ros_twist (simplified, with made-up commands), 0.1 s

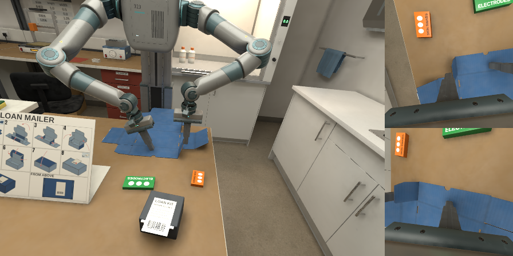R 481 61 796, 1 38 -92, -1 -92 -38, 0. L 483 232 854, 0 0 -100, -2 -100 0, 0. Base. Camera 1227 206 1388, -85 6 -52, 1 100 9

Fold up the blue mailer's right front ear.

right_twist: {linear: {x: 0.000, y: 0.000, z: 0.000}, angular: {x: 0.00, y: 0.00, z: 0.00}}
right_gripper: {position: 0.000}
left_twist: {linear: {x: -0.001, y: -0.130, z: -0.056}, angular: {x: 0.00, y: 0.00, z: 0.00}}
left_gripper: {position: 0.000}
cmd_vel: {linear: {x: 0.000, y: 0.000}, angular: {z: 0.00}}
